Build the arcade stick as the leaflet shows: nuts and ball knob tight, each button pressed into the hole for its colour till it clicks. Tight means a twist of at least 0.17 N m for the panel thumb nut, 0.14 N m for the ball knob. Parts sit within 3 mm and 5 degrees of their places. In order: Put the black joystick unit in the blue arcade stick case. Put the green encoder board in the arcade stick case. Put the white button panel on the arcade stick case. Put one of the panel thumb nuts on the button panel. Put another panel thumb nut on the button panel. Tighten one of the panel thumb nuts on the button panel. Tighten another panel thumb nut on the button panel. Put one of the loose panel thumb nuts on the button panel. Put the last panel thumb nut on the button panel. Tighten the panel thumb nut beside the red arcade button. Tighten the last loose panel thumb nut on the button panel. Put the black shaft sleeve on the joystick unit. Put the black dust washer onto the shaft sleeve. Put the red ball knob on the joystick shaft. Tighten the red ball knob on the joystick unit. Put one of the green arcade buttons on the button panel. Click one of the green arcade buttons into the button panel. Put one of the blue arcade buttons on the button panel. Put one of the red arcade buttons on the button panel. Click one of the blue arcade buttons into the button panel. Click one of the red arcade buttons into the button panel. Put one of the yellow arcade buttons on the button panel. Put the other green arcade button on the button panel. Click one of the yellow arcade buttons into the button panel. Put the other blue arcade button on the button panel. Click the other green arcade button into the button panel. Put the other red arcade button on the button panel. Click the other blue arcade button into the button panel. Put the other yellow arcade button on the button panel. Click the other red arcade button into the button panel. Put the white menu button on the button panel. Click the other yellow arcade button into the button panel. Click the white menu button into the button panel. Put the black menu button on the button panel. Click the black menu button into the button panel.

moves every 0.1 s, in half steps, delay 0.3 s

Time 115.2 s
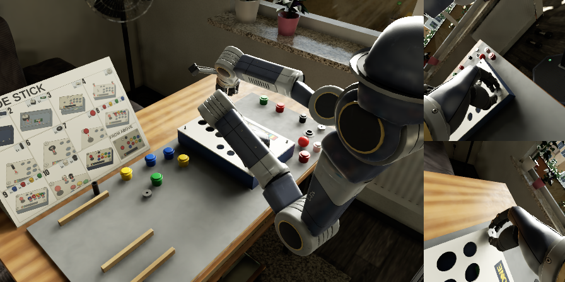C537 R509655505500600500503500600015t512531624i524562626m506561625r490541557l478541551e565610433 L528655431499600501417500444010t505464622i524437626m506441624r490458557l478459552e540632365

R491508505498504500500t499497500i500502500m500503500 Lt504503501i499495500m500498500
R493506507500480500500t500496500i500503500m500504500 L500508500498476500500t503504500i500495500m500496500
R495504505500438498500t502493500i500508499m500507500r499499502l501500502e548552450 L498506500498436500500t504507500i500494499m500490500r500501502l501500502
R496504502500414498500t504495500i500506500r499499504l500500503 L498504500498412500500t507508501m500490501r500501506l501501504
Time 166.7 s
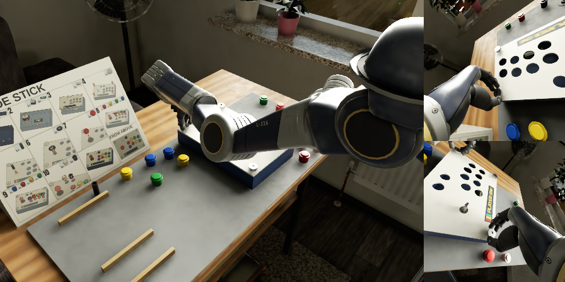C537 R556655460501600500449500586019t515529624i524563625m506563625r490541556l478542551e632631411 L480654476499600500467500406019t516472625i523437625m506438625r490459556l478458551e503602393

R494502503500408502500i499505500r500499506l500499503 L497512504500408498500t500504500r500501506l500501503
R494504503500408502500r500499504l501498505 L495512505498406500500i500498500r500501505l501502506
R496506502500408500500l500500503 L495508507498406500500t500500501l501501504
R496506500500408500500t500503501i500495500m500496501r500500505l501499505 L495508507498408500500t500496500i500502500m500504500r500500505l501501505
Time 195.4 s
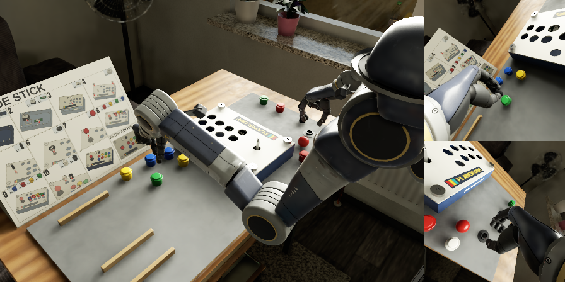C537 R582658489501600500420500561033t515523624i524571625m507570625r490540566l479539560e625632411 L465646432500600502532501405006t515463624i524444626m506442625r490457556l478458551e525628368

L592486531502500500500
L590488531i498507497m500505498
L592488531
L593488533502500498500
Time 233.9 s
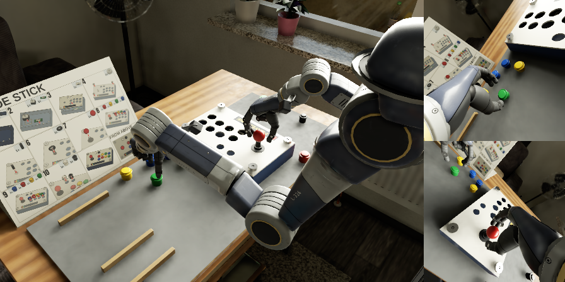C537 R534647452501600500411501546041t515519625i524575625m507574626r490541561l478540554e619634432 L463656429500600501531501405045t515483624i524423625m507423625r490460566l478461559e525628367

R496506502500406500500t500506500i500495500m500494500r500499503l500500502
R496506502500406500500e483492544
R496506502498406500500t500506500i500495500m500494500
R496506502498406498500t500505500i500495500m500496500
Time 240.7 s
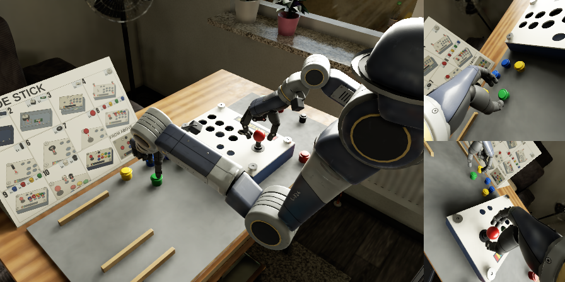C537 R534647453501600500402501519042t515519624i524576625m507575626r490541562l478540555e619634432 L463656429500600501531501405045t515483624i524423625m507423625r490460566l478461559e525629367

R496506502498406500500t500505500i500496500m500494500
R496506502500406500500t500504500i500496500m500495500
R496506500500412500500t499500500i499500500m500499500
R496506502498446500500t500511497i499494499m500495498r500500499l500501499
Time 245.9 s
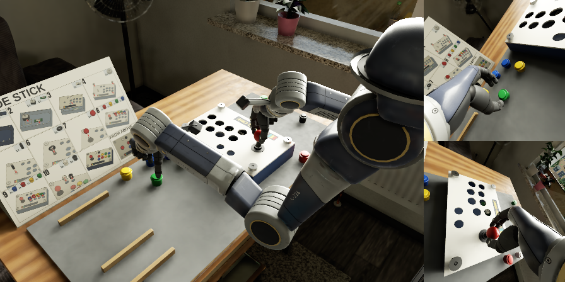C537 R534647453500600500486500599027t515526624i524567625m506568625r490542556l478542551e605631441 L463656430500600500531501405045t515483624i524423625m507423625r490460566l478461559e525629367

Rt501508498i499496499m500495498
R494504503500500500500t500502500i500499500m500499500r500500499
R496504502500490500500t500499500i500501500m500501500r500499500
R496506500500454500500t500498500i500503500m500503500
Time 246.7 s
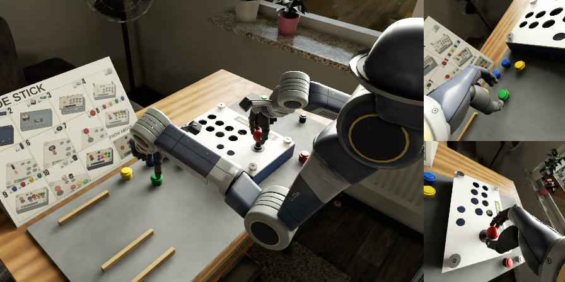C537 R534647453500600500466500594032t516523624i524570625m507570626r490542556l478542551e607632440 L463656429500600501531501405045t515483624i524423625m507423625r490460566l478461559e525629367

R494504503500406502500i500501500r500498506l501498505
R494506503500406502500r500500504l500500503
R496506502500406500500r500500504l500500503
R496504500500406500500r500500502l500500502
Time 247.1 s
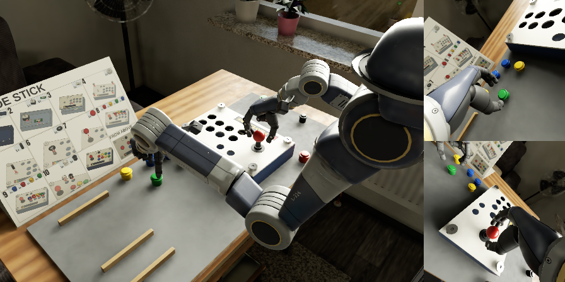C537 R534647453501600500418501557041t515519625i524575626m507575626r490542559l478540554e619634432 L463656429500600501531501405045t515483624i524423625m507423625r490460566l478461559e525629367

R496504500500406500500t500505500i500495500m500494500r500499503l501499503
R496506502498406500500l501499502e487490546
R496506502498404500500t500505500i500494500m500494500
R496506502500404500500t500505500i500494500m500495500
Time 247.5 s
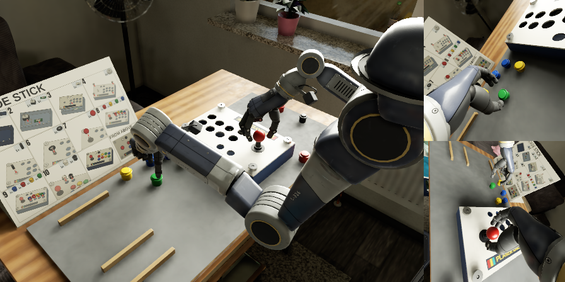C537 R534647453500600501402500481041t515519625i524575626m507575626r490541564l478540558e617633436 L463656429500600501531501405045t515483624i524423625m507423625r490460566l478461559e525629367

R496506502500418498500i500496500
R496506502498456498500t500508498i499497499m500496498l500500499
R496506502498500500500t501519494i499493497m499492496r500500497l501500498
R498504502500554500500t501524492i499490496m499489495l501500497
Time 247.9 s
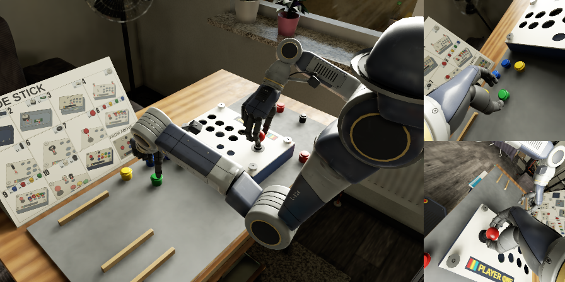C537 R534647453499600501438500421029t515524625i524567626m507568626r490540566l479539560e609628453 L463656430499600500531501405045t515483624i524423625m507423625r490460566l478461559e525628367

R498504502500592500500t502521493i499491497m499490496r500500497
R496504502500606500500t502523493i498489497m500487496r500500497l501500497
R496504502500610500500t503526491i498487497m500486495r500500497
R496504502500610500500r500500497l500500498
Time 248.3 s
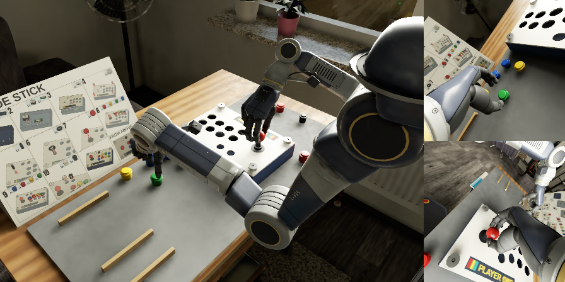C537 R534647453500600500433500425026t515526624i524567625m506567625r490540564l479539558e609628453 L463656430500600500531501405045t515483624i524423625m507423625r490460566l478461559e525628367

R496504502500608500500t503525492i498488497m500487495r500501497l500500498
R496504502502604500500t503523493i498490497m500488496l500501498
R496504502502600498500t503520494i498491497m500489496r500501498l500501498
R496504502500600500500t503518495i499492498m500491497r500501498
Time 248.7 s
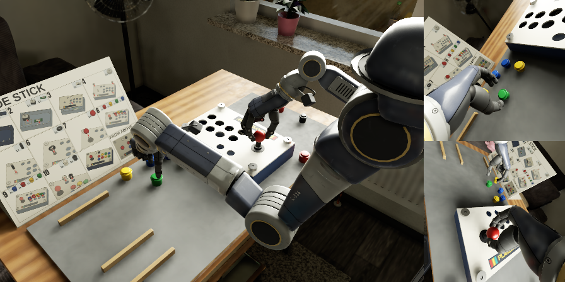C537 R534647452500600499400500507025t514526624i524566625m506567625r490540560l479539554e618633435 L463656429500600501531501405045t515483624i524423625m507423625r490460566l478461559e525628367

R496504502500600500500t503516496i499493498l500501499
R498504502500602498500t502515496r499501499l500501499
R496504502502604498500t502513497i499494499m499493498
R496502500502572500500t500506499i500497499m500497499r500501500
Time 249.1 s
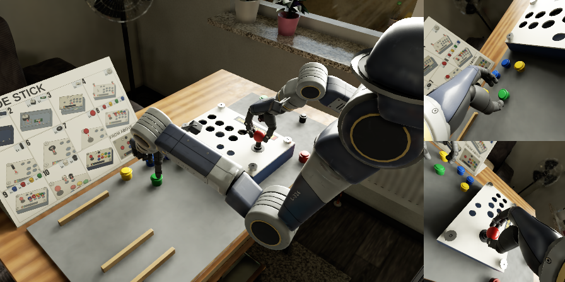C537 R534647453500600499433500574026t515526624i524566625m507567625r490541557l479540552e618634434 L463656429500600500531501405045t515483624i524423625m507423625r490460566l478461559e525628367

R496504500t499500500i500501500m500501500r501500500l500499501
R498504500500474498500t500499500i500502500m500502500
R498504502500430498500t500497500i500503500m500503500r500499500
R496504502500410500500t500496500i500503500m500504500
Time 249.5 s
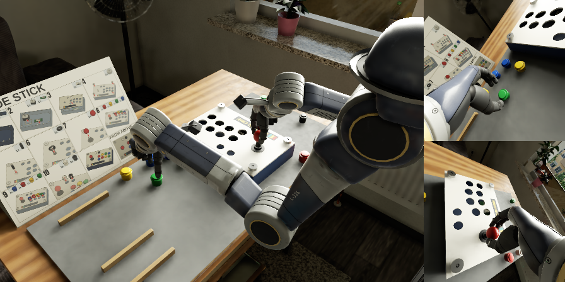C537 R534647453499600500488500599027t515525624i524567625m506568625r490542557l478541551e604631441 L463656429500600500531501405045t515483624i524423625m507423625r490460566l478461559e525628367

R496504500500406500500t500494500i499505500m500506500r500498502l501500502
R494502501500406500500t500496500i499505500m500504500r500499506l501499504
R492502503500406500500i499504500l500499503
R494502503500406502500i500501500
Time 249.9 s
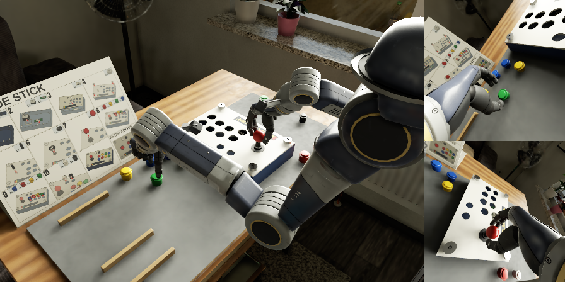C537 R534647453500600500448501586034t515522624i524571625m506571625r490541557l478540552e614633437 L463656429500600501531501405045t515483624i524423625m507423625r490460566l478461559e525628367

R494504503500406502500r500500502l500500502
R494506503500406502500i500499500r500500502l501499502
R496506502500404502500t500503500i500498500m500497500r500500503l501500503
R496504502500404500500t500505500i500495500m500495500e491494539
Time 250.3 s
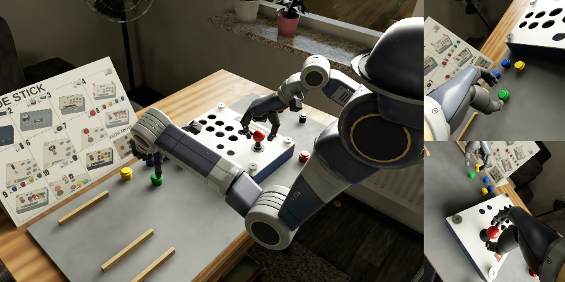C537 R534647452501600500403501523042t515519624i523576625m506575625r491540563l478539556e620634432 L463656429500600501531501405045t515483624i524423625m507423625r490460566l478461559e525628367

R496504502500406500500m500495500
R496506502498406500500t500504500i500495500m500495500
R496506502498408498500t500504500i500495500m500495500
R496504502500438498500t500504500
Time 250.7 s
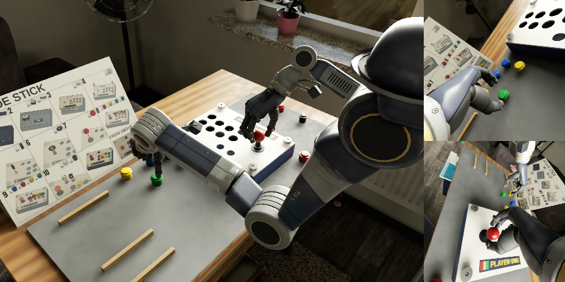C537 R534647453500600501412500453035t515522624i524572625m506571625r491540566l479539559e614632443 L463656429500600501531501405045t515483624i524423625m507423625r490460566l478461559e525628367

R496504502500480500500t500508498i500497499m500496498
R496506502500534500500t501520494i499493497m500492496r500500497l500501498
R496506502500582500500t502528491i499489497m500488495
R496504502500604500500t502527491i498489497m499487495r500500497l501500497
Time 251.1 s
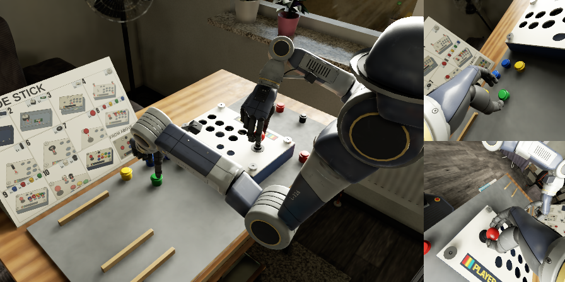C537 R534647453500600500448500415029t516524625i524567625m506568626r491540566l479539559e606626457 L463656430500600500531501405045t515483624i524423625m507423625r490460566l478461559e525628367

R496504502500608500500t503527491i498489497m499486495r500500497l501500498
R497504504500610500500t503526491l500500498
R495504505500610500500t503524492i499490497m500487495r499500497l500500498
R497504504502606500500t503522493i499491498m500488496r499500497l500500498
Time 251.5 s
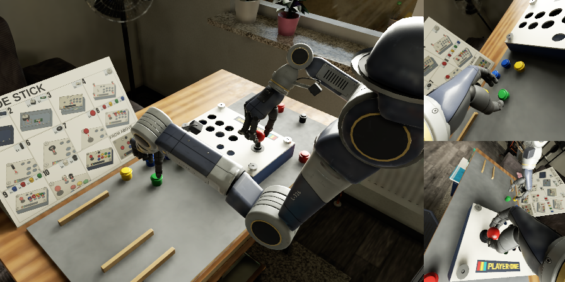C537 R534647452500600500409500459025t515527624i523566625m506568625r491540563l479540556e613631446 L463656429499600501531501405045t515483624i524423625m507423625r490460566l478461559e525628367

R498504504502600500500t502520494i499492498m500489496l500501498
R496504502500598500500t502519494r500501498l500501498
R496504502500598500500t502517495i499493498m499490496r500501498l500501498
R496504500502600498500t502516495
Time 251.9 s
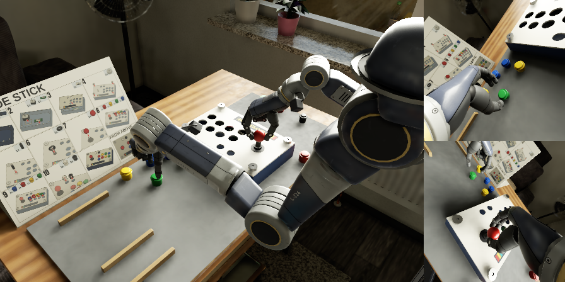C537 R534647452500600500404501529026t515527624i524566625m506568625r490540560l479540554e620634432 L463656429500600501531501405045t515483624i524423625m507423625r490460566l478461559e525628367

R496504500502604498500r500501499l500501499
R496504500502588500500t501509498i499496499m500495498e441486527
R496504500500546500500t500501500i500499500m501500500r500500501l500500501
R496504500500514498500t500499500i500501500m500501500l500499501
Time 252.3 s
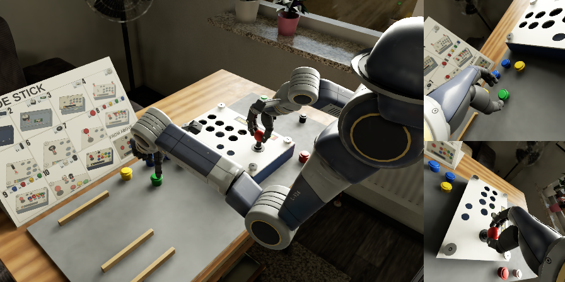C537 R534647453500600500459500591026t515527624i524566625m506568625r490541557l478541552e613633438 L463656429499600500531501405045t515483624i524423625m507423625r490460566l478461559e525628367

R498504502t500498500i500503500m500503500
R498504502500490500500t500497500i500504500m500504500
R496504502500466500500t500494500i500506500m500505500r500500501l501500501
R496504502500448500500t500495500i500506500m500503500r500500502l501499504
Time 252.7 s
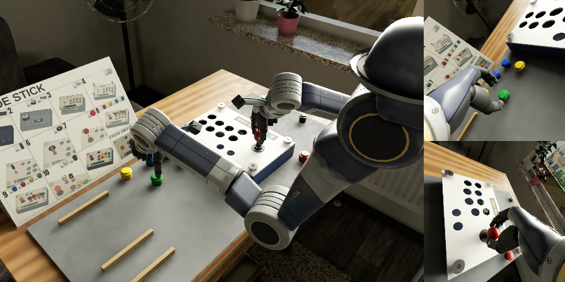C537 R534647453500600500490500599029t515524624i524568625m506570625r490541558l478541552e603630443 L463656429500600501531501405045t515483624i524423625m507423625r490460566l478461559e525628367

R496504502500442500500i500504500r500501504
R496504500500440500500t500505500i500494500m500494500r500500507l500499506
R496504500500440500500i500489500m500490500
R494504503500454500500m500495500
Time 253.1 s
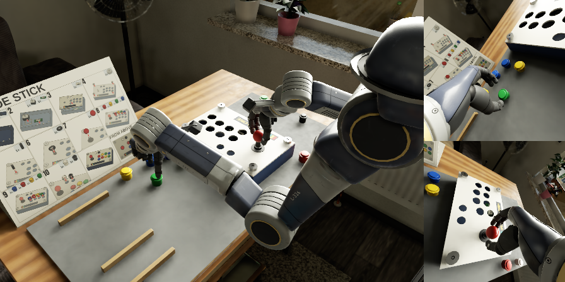C537 R534647453500600500463500593041t515519624i524575625m506575625r490541559l479540555e609632441 L463656429500600501531501405045t515483624i524423625m507423625r490460566l478461559e525628367

R494504503502478500500t500504500i500496500m500502500
Rt500509498i499498499m500497498l501500499
R496506500500502500500t501521494i498492497m500490496r500500497l501500497
Rt502523493i498488496m500488496
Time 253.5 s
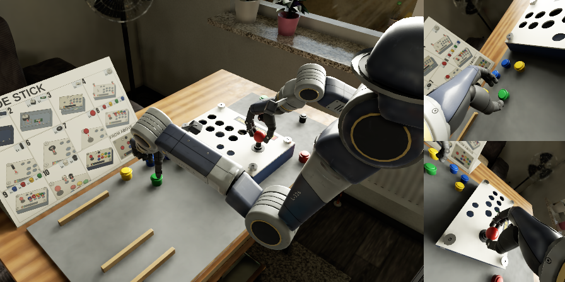C537 R534647453500600500432500573030t515523624i524567625m506568625r490541566l478539560e617633435 L463656429500600501531501405045t515483624i524423625m507423625r490460566l478461559e525628367

R496504500500502500500t502519495i499489497m499490497r500500497l501500497
R496504500500518500500t502520494i499488497m499489497r500500497l501500498
R496504500500548500500t502521494l500500498
R496504500500570500500r500500497l500500498
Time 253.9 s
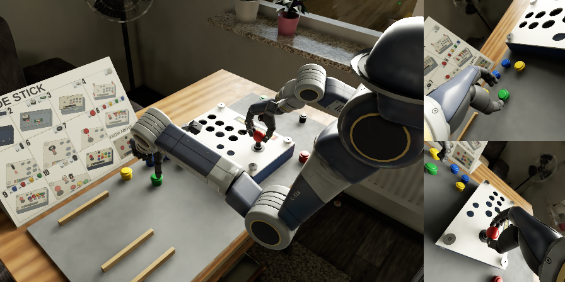C537 R534647453500600500432500573027t515526624i523568625m507568624r490541563l479539557e617633435 L463656429500600501531501405045t515483624i524423625m507423625r490460566l478461559e525628367

R496504500500576500500t502523493i498488497m500488496l500500498
R496504500500562498500t503526491i498487496m500487495r500501497l500501498
R496504500500532498500t504528490i498486496m499486495l500501498
Rt505525492i498488496m499487495r499501498l500501498
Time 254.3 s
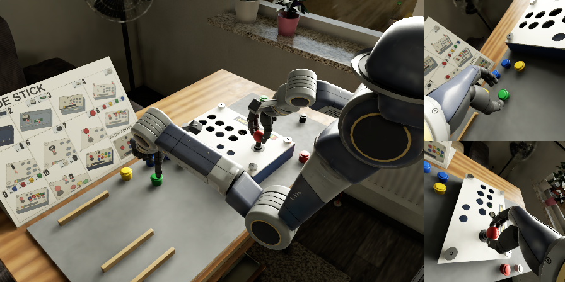C537 R534647453500600500459500591027t515526624i524567625m506567625r490540560l479539555e611632439 L463656429499600501531501405045t515483624i524423625m507423625r490460566l478461559e525628367

Rt506527491i498487496m499486495r499501498
R498504502500500500500l500501499
Rt507527491i498488496r500501499
Rt507525491m500487495r500501499
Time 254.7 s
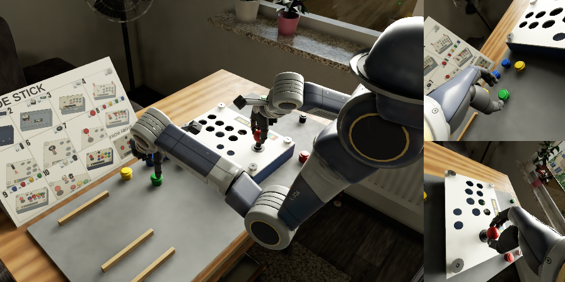C537 R534647453500600500486500599026t512526624i524566625m506568625r490541557l479541552e603630442 L463656429500600501531501405045t515483624i524423625m507423625r490460566l478461559e525628367

Rt504515496i499493498m500493497
Rt500501500i500499500m500499500r500499500
R496504500500502498500t499499500i500501500m499501500
R496504500500504498500t499498500i500503500m500503500
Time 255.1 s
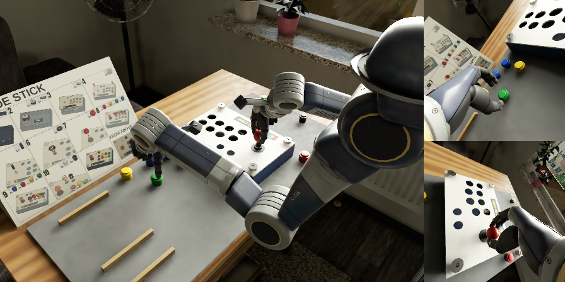C537 R534647453500600500486500599026t513526624i524566625m506567625r490542556l478542551e604630442 L463656429500600501531501405045t515483624i524423625m507423625r490460566l478461559e525628367

R498506502500492500500t500497500i500504500m500504500
R496504502500468500500t501494500i500506500m500506500r500500502l500499501
R496504502500450500500t502495500i500506500m500504500r500501504l500500503
R496504502500444500500t502498500r500499504l500499503
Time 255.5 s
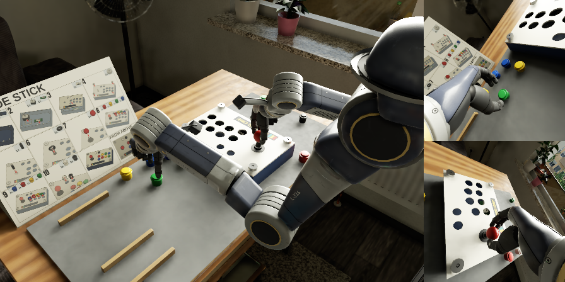C537 R534647453500600500488500599031t513523624i524568625m506570625r490541556l478542551e603630443 L463656429500600501531501405045t515483624i524423625m507423625r490460566l478461559e525628367

R496504500500442500500t502506500i500496500m500494500r500499508l501498507
R496504500502442500500t501506500i500490500m500490500l501498506
R496504502502456500500i500493500m500496500
R496504500500478500500t500504500i499495500m500501500
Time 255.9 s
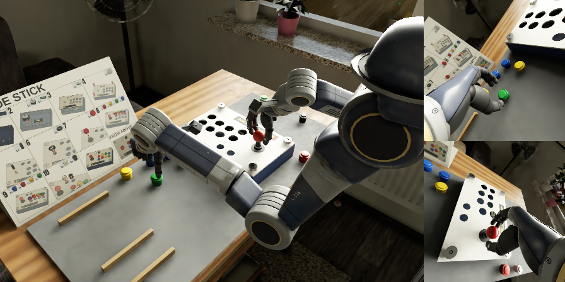C537 R534647453500600500452501588041t514519624i524575625m506575625r490541560l478541554e611632439 L463656429500600501531501405045t515483624i524423625m507423625r490460566l478461559e525628367

R496506500500496500500t500505499i499499499m500498499
Rt501516496i499493498m500491497r500500498l500501498
R496506500500502500500t501521494i499489497m500489496r500500497l501500497
R496504500500502500500m500490497r500500497l501500497
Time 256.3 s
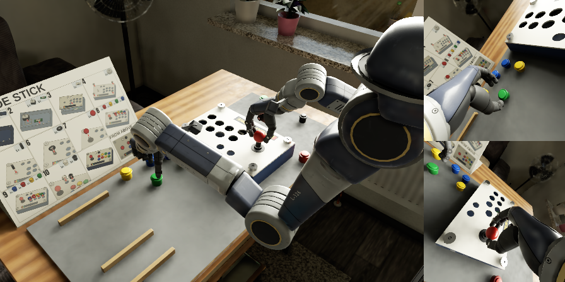C537 R534647453500600500431500572030t515524624i524568626m506570625r490540566l479539560e617633435 L463656429500600501531501405045t515483624i524423625m507423625r490460566l478461559e525628367

R496504500500518500500i498489497m500489497r500500497l501500497
R496504500500548500500r500500497
R496504500500570500500t502520494r500500497l500500498
R496504500500576500500t505522494i498489497m499488496r500500497l500500498
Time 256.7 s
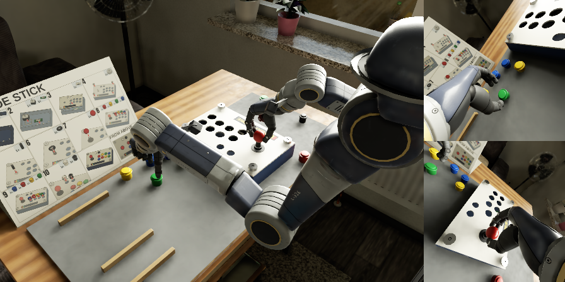C537 R534647453500600500434500575027t515526624i524567625m506568625r490540563l479539556e617633435 L463656429500600501531501405045t515483624i524423625m507423625r490460566l478461559e525628367

R496504502500564498500t508525492i498488497m499486495l500500498e458490519
R498504502500534498500t511527491i498487496m499484494r500501497l500501498
Rt512528491
Rt513526491i498489496m499485494l500501499
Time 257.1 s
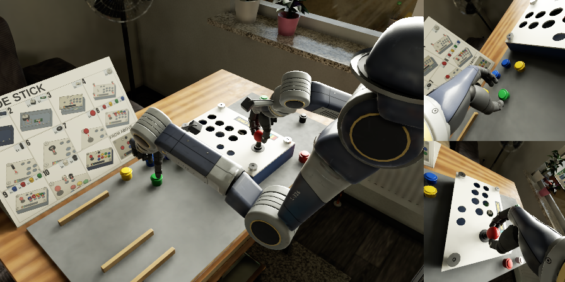C537 R534647453499600500472500596026t509526623i524566625m507568625r490540560l479539554e608631441 L463656429500600500531501405045t515483624i524423625m507423625r490460566l478461559e525628367

Rt513524492i497490497m498486495r499501499l500501499
Rt507514497i498494499m499492498r500501499
R496504502500502500500t500501500i500499500m500499500r500500501l500499500
Rt499498500i500501500m501501500r500499501l500499501
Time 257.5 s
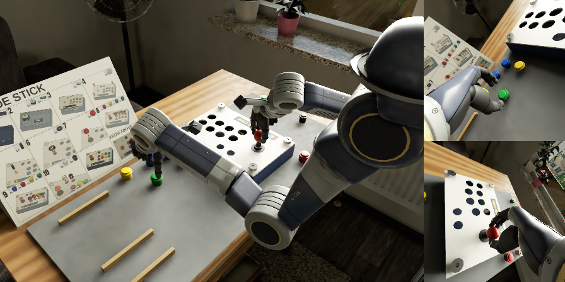C537 R534647453500600500486500599025t510527623i525565625m507568625r490541557l479541552e604630443 L463656429500600501531501405045t515483624i524423625m507423625r490460566l478461559e525628367

R498504502500504498500t499498500i500502500m501503500
R498504502500492498500t500497500i500503500m501504500
R496506502500468500500t501494500i499506500m500506500r500500501l501500502
R496504502500450500500t503495501i499507500m500504500r500500504l500500503
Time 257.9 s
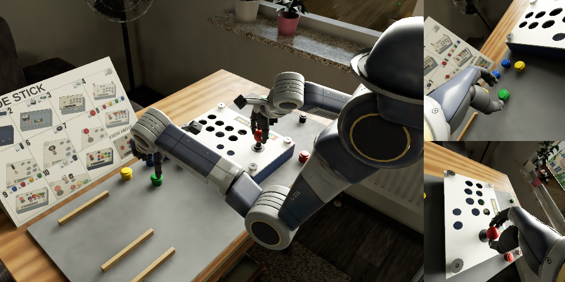C537 R534647453500600500487500599029t509525624i525567625m507569626r490541558l478540552e604630443 L463656429500600501531501405045t515483624i524423625m507423625r490460566l478461559e525628367

R496502502500444500500t504496501i498505500m499502500r500499504l500499503
R496504502500442500500t505506501i499495500m499494500r500500507l501499506
R496504500502442500500i500495500r500500505
R494504501502454502500t502507500i500495500m500494500
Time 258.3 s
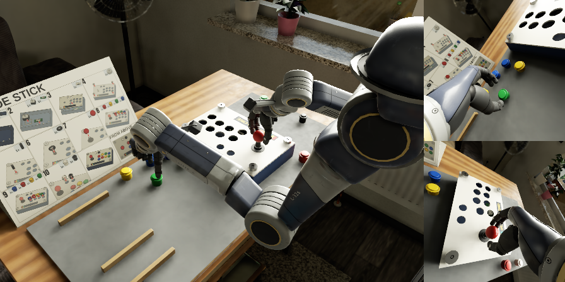C537 R534647453500600500467500594039t510520624i525573625m507575626r490541559l478540554e609631441 L463656429500600501531501405045t515483624i524423625m507423625r490460566l478461559e525628367

Ri500499500l500500501
Rt501511497i499494499m500495498r500500499l500500499
R496506500500502500500t502522493i499489497m500490496r500500497l500500497
Rt503530489i498484496m499486494
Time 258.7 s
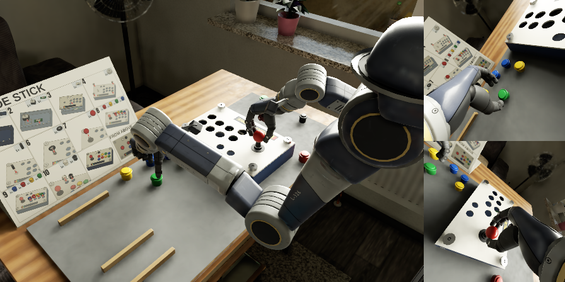C537 R534647453500600500431500573030t515525625i524570626m506569626r490540566l479539560e617633435 L463656429500600501531501405045t515483624i524423625m507423625r490460566l478461559e525628367

R496504500500502498500t503528490r500500497l501501497
R496504500500518498500t503528490i498484496m499486495r500500497
R496504500500548500500t503527490l501501498
R496504502500570500500t504525491i498486496m500487495r500500497l500500498
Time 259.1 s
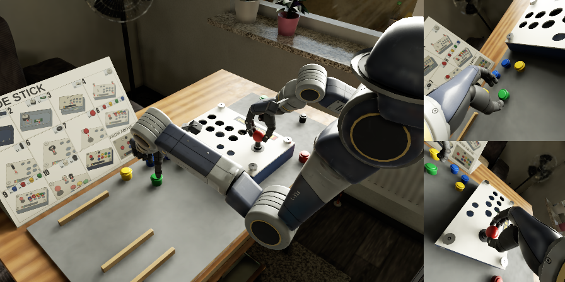C537 R534647453500600500432500573025t515528624i524569625m506568625r490540563l479539557e618633435 L463656429500600501531501405045t515483624i524423625m507423625r490460566l478461559e525628367

R496504502500578500500t507523493i497488497m500488496l500500498
R498504502500564498500t510520494i497491497m500489496r500501497l500500498
R498502500500532498500t511518495m500491497l500501498
R496502500t513515496i498492498m500494498r500501498
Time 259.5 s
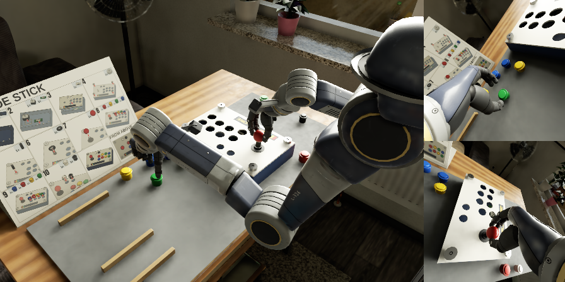C537 R534647453500600500458500591024t509528624i525567625m506568625r490540560l479540555e611632440 L463656429500600501531501405045t515483624i524423625m507423625r490460566l478461559e525628367

R496502500500502500500t514514497i498493498l500501499
Rr499501499l500501499
Rt510513497i498491498m500498499
Rt507513496i498488497m500501500r500501499
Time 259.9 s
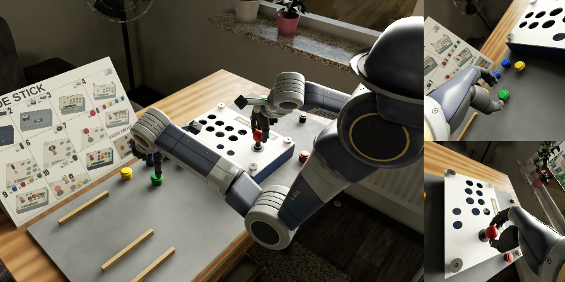C537 R534647453500600500486500599024t509529624i525568625m506566625r490541557l479541552e604630443 L463656430500600501531501405045t515483624i524423625m507423625r490460566l478461559e525628367

Rr500501499
Rt503506499i499494499
Rt500499500i500499500m500499500r500499500
R494508501500502500500t500498500i500502500m500501500
